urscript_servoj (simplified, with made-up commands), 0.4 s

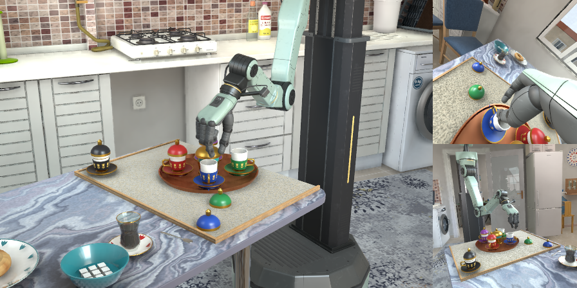R joints -30 15 108 -11 -86 15, 593 271 135, 4 0 -100, 98 21 4, 8, tips 19 37 148, 21 76 150, 8 52 89, -13 49 79. Torso joints 616. Base. Camera 1379 1518 671, -50 -80 -33, -85 53 0
servoj([-0.5259, 0.2679, 1.8892, -0.2005, -1.5028, 0.2559])
rq_move(237)
set_thumb([0.019, 0.037, 0.148])
set_index([0.021, 0.076, 0.150])
set_middle([0.008, 0.052, 0.089])
set_ring([-0.013, 0.049, 0.079])
set_torso([0.616])
set_base([0.000, 0.000, 0.0000])

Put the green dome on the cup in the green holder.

servoj([-0.6074, 0.3972, 1.6200, -0.2388, -1.3720, 0.3420])
rq_move(236)
set_thumb([0.020, 0.037, 0.148])
set_middle([0.007, 0.053, 0.089])
set_ring([-0.013, 0.049, 0.080])
set_base([0.000, 0.000, -0.0001])
